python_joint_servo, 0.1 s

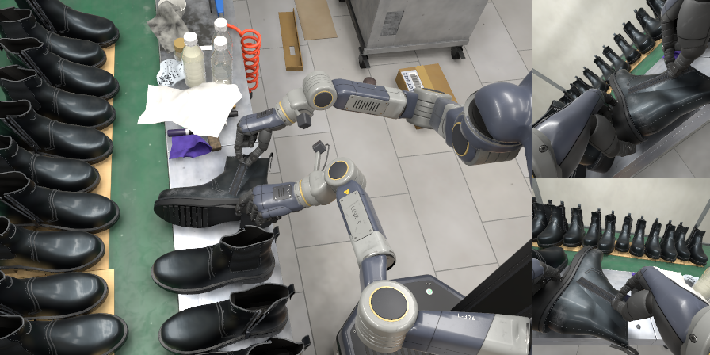R joints 90 49 -73 98 65 -53 18, 527 -379 63, 32 43 -84, 93 -30 20, 0, tips 21 39 124, 17 54 124, 6 45 62, -10 43 56, -22 42 51. L joints -28 83 -99 59 30 -79 92, 521 -238 53, 34 4 -94, -93 13 -33, 47, tips 13 -3 124, 16 -85 125, 6 -45 63, -10 -43 56, -22 -42 51. Torso joints 540. Camera 618 274 1125, -11 -49 -87, -99 16 4
right.servo_j([1.566, 0.847, -1.281, 1.715, 1.137, -0.925, 0.307])
right.gripper.move(0.000)
right.move_thumb(0.021, 0.039, 0.124)
right.move_index(0.017, 0.054, 0.124)
right.move_middle(0.006, 0.045, 0.062)
right.move_ring(-0.010, 0.043, 0.056)
right.move_little(-0.022, 0.042, 0.051)
left.servo_j([-0.494, 1.443, -1.733, 1.038, 0.529, -1.387, 1.603])
left.gripper.move(0.047)
left.move_thumb(0.013, -0.003, 0.124)
left.move_index(0.016, -0.085, 0.125)
left.move_middle(0.006, -0.045, 0.063)
left.move_ring(-0.010, -0.043, 0.056)
left.move_little(-0.022, -0.042, 0.051)
torso.move(0.540)

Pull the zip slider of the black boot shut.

right.servo_j([1.583, 0.847, -1.275, 1.696, 1.166, -0.930, 0.266])
right.move_thumb(0.023, 0.077, 0.102)
right.move_index(0.024, 0.018, 0.099)
right.move_little(-0.021, 0.041, 0.052)
left.servo_j([-0.492, 1.443, -1.734, 1.039, 0.525, -1.393, 1.610])
left.gripper.move(0.032)
left.move_thumb(0.019, -0.052, 0.113)
left.move_index(0.019, -0.045, 0.116)
left.move_ring(-0.011, -0.043, 0.056)
